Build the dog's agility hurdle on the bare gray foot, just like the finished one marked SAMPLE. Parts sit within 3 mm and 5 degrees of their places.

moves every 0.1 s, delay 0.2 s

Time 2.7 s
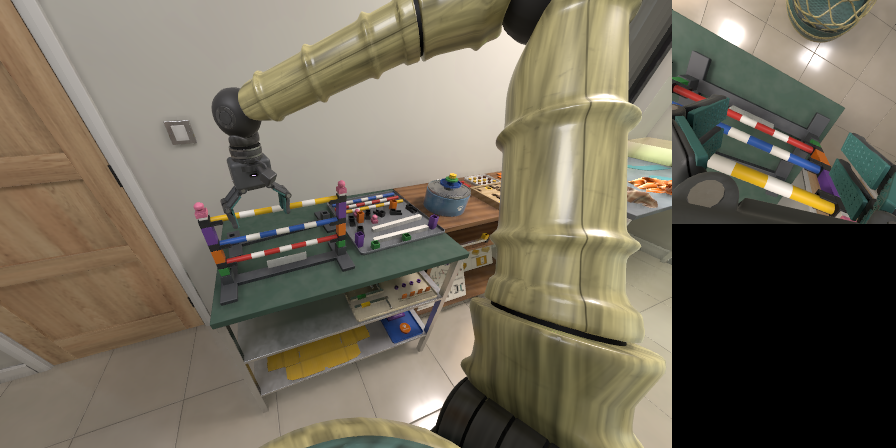C534 R451578365500600500414500449112e563482340

hold
R500498500
R500493500e500493500
R499486499e500485500
R499480499e500480500
R500475499e500479499
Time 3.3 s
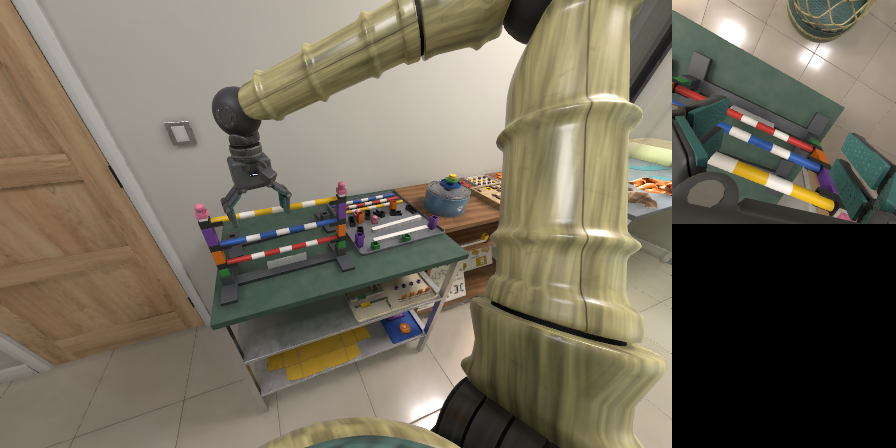C534 R451578365500600500414500449112e563483339

R500474500e501478498
R500478500e500479499
R499480500e500480500
R499480500e500480500
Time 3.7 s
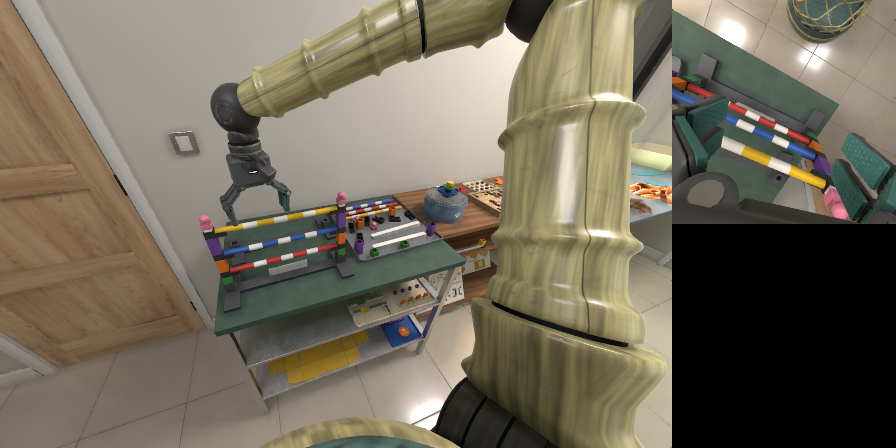C534 R451576365500600500414500449112e564481339

R500480500e500480500
R500480499e500480500
R500481499e500480500
R500481500e500480500
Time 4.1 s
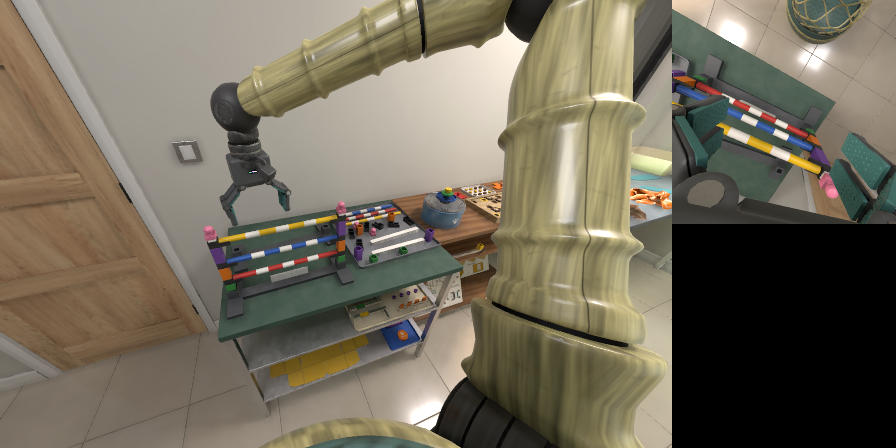C534 R451576365500600500414500449112e564482339

R500480500e500480500
R499480500e500480501
R499481499e499480501
R500485500e499481502
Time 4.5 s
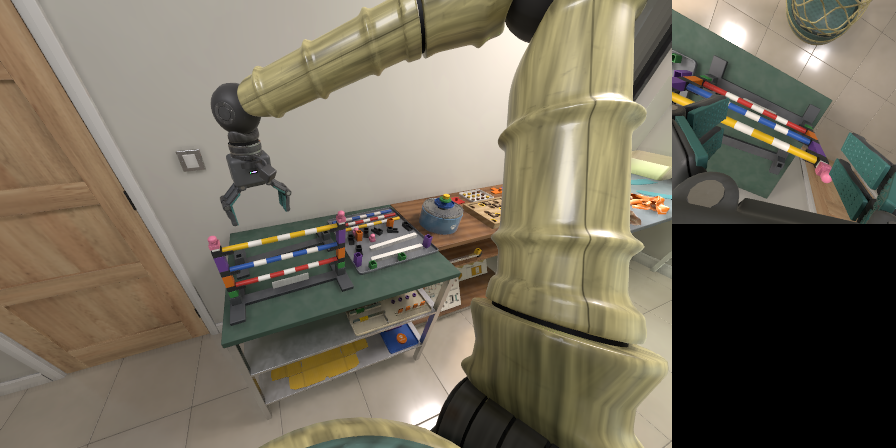C534 R451576365500600500414500449112e564482339

R500490500e499486502
hold
hold
hold
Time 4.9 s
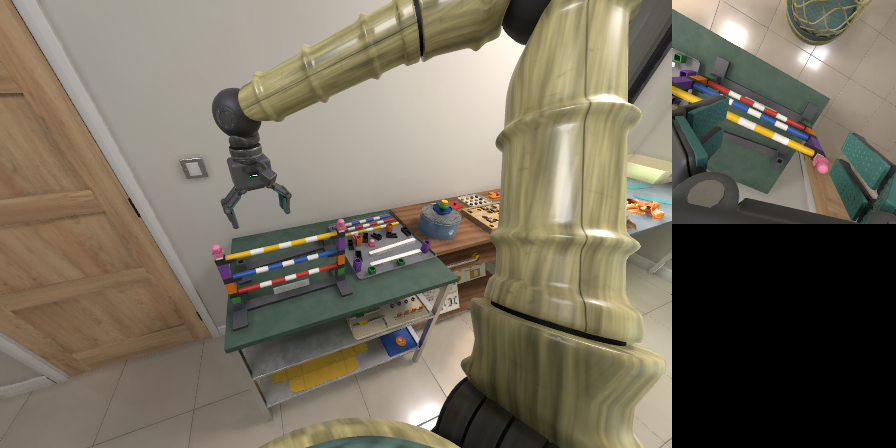C534 R451578365500600500414500449112e563482340

hold
hold
B502500499
B509500494
B522500487
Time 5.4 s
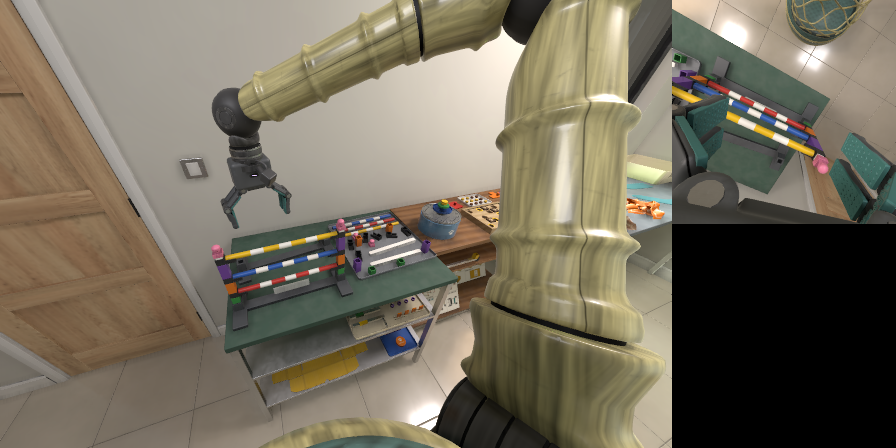C534 R451578365500600500414500449112e563482340

B535499479
B545499472
R500501502 B552499469
B557498467
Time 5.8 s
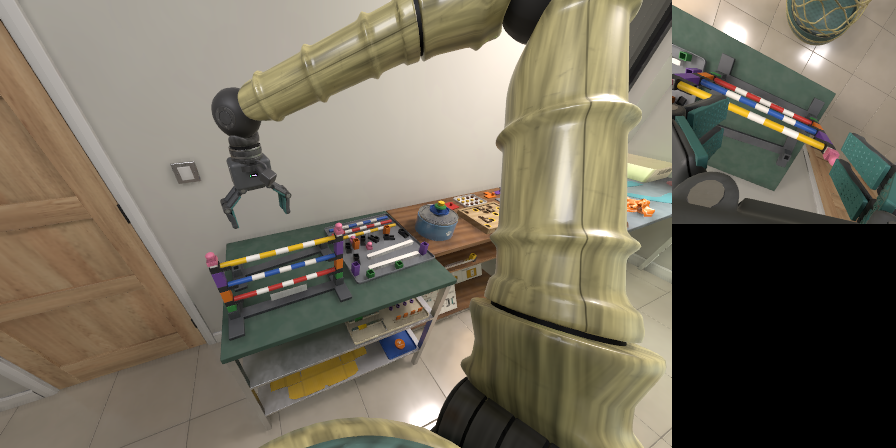C534 R451578365500600501414500449112e563482340

R500500500 B557498466
B553499470
B547499473
B536499478
